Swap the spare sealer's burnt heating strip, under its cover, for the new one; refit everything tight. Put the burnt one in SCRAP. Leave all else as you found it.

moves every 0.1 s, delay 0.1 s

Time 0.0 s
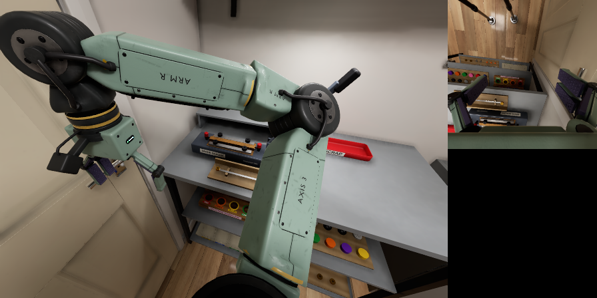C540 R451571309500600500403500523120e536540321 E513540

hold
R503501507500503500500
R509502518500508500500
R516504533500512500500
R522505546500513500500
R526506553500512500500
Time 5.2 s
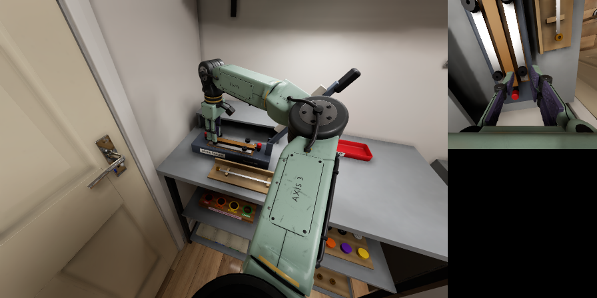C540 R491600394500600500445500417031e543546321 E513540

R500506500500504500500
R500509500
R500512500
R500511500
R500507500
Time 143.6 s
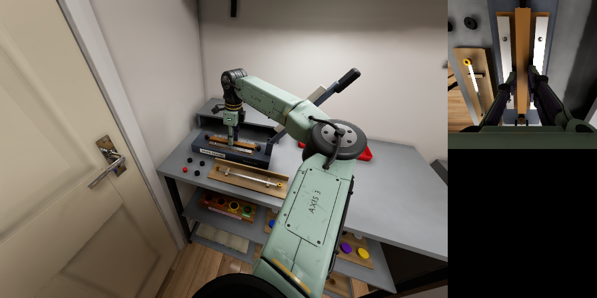C540 R509607395500600500534500594021e555556318 E513540

R500488500
R500487500
R499487500
R499489500
R500494500
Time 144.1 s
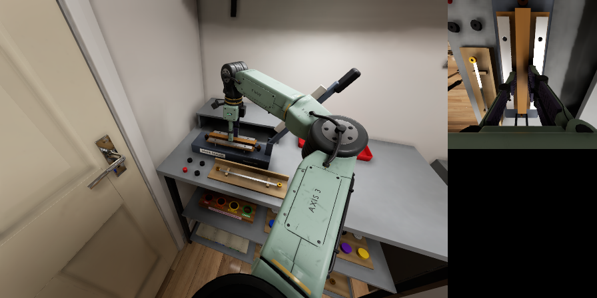C540 R509601395500600500534500594021e554554318 E513540

hold
hold
R500494500
R500488499
R501478497
R502471493
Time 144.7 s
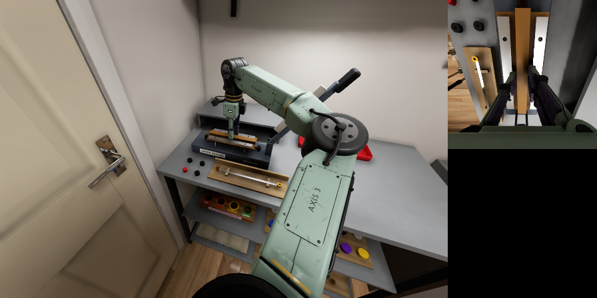C540 R509598395500600500534500594021e553551317 E513540

R507471479
R513477464
R518487454
R519495451
R519500448
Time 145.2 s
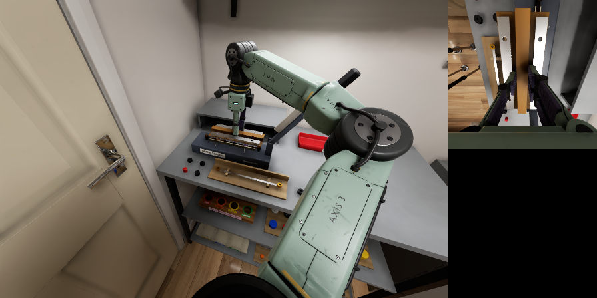C540 R514587382500600501534499594021e561546307 E513540

R519500448
R520500448
R519500448
R519500449
R519499449
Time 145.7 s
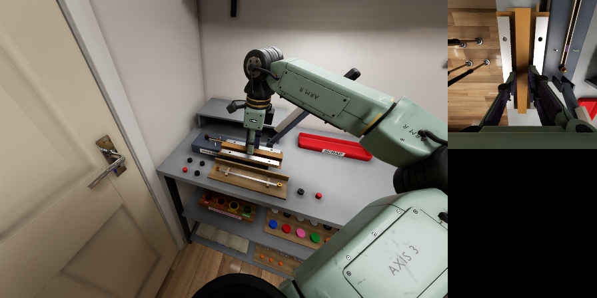C540 R524587354500600501534499594021e577545284 E513540

R521499450
R525500452
R532500458
R538500465e510514453
R545500478e502502455
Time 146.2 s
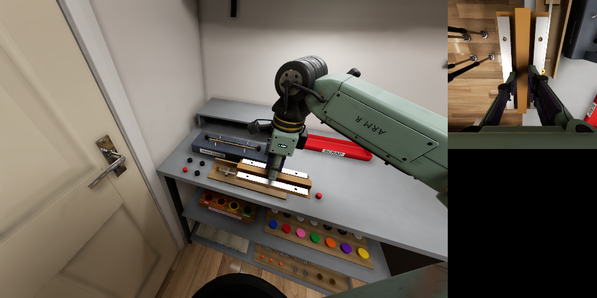C540 R538586327500600501534499594021e588552253 E513540

R551500490e500500464
R552499504e500501483
R552500514e497493492
R551500521e497492502
R549499524e499497512
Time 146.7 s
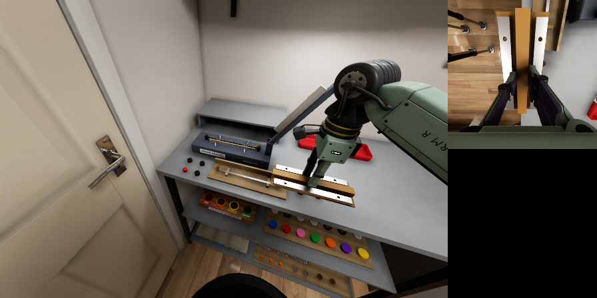C540 R565587326499600500534501594021e587550243 E513540

R548500526
R549500526
R548499526
R548500526
R548500527
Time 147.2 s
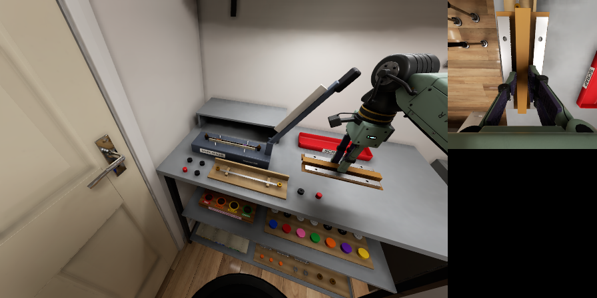C540 R588586338499600500534501594021e588551252 E513540

R546502526
R544510525
R539523521
R524538514
R510549507
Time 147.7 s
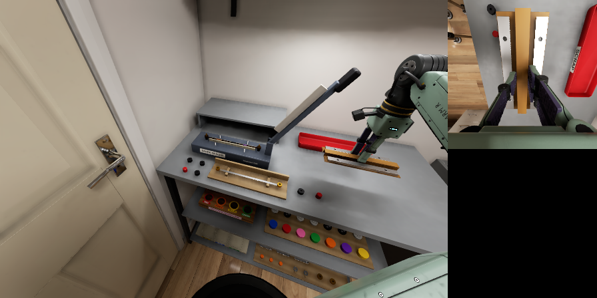C540 R613593351499600500534501594021e587557268 E513540

R502551502
R500548500
R500538501
R500528500
R500517500
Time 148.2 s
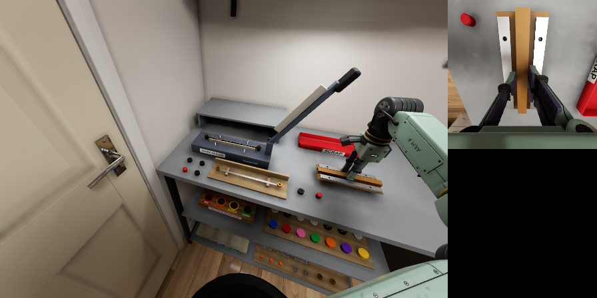C540 R615617352500600500534500594021e590568265 E513540

R499510500
R499504500
R500501500
hold
hold
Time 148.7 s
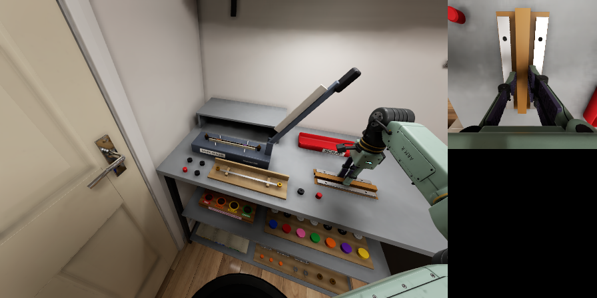C540 R615621352500600500534500594021e591570265 E513540

R500500500500500500510
hold
hold
hold
hold
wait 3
